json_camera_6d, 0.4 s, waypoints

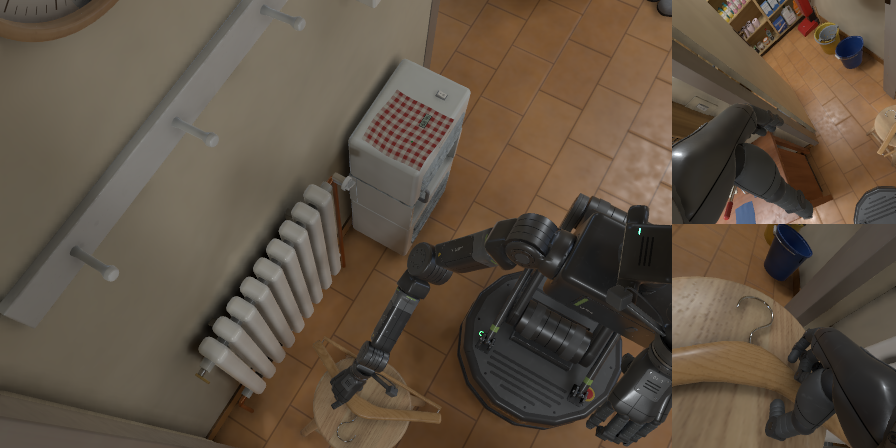R 39 504 1939, 5 36 93, -78 60 -20, 33, tips 15 14 108, 15 80 109, 6 44 74, -10 40 66, -21 39 60. L 425 259 1010, 9 29 95, 52 -83 20, 96, tips 15 12 123, 21 -106 124, 4 -106 125, -13 -107 122, -28 -104 102. Camera 2447, -5 -36 -93
{"right": {"position": [0.039, 0.504, 1.939], "rotation": [0.629, 0.713, -0.310, -0.776, 0.599, -0.195], "gripper": 0.033, "thumb": [0.015, 0.014, 0.108], "index": [0.015, 0.080, 0.109], "middle": [0.006, 0.044, 0.074], "ring": [-0.010, 0.040, 0.066], "little": [-0.021, 0.039, 0.060]}, "left": {"position": [0.425, 0.259, 1.010], "rotation": [-0.851, -0.476, 0.223, 0.518, -0.832, 0.200], "gripper": 0.096, "thumb": [0.015, 0.012, 0.123], "index": [0.021, -0.106, 0.124], "middle": [0.004, -0.106, 0.125], "ring": [-0.013, -0.107, 0.122], "little": [-0.028, -0.104, 0.102]}}

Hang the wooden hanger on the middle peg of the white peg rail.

{"right": {"position": [0.041, 0.509, 1.951], "rotation": [0.628, 0.713, -0.311, -0.777, 0.599, -0.196], "gripper": 0.033, "thumb": [0.015, 0.014, 0.109], "index": [0.016, 0.079, 0.110], "middle": [0.006, 0.043, 0.075], "ring": [-0.010, 0.041, 0.066], "little": [-0.021, 0.039, 0.060]}, "left": {"position": [0.426, 0.259, 1.010], "rotation": [-0.851, -0.476, 0.223, 0.518, -0.832, 0.200], "gripper": 0.096, "thumb": [0.015, 0.012, 0.123], "index": [0.021, -0.106, 0.124], "middle": [0.004, -0.106, 0.125], "ring": [-0.013, -0.107, 0.122], "little": [-0.028, -0.104, 0.102]}}
